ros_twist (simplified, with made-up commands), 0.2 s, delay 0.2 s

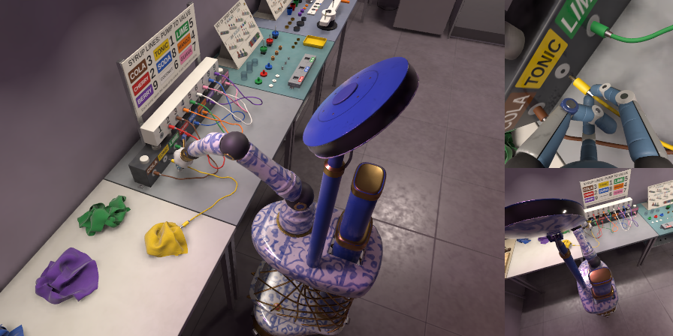R 669 -84 911, 59 -26 -77, -81 -14 -57, 18, tips 0 28 100, 10 6 146, -10 6 146. Base. Camera -134 858 2169, 28 -61 -74, -92 -40 -1

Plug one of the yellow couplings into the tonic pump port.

twist: {linear: {x: 0.029, y: 0.011, z: -0.007}, angular: {x: -0.02, y: 0.06, z: 0.00}}
gripper: {position: 0.003}
thumb: {thumb_x: 0.000, thumb_y: 0.000, thumb_z: 0.000}
index: {index_x: 0.000, index_y: 0.000, index_z: 0.000}
middle: {middle_x: 0.000, middle_y: 0.000, middle_z: 0.000}
cmd_vel: {linear: {x: 0.000, y: 0.000}, angular: {z: 0.00}}
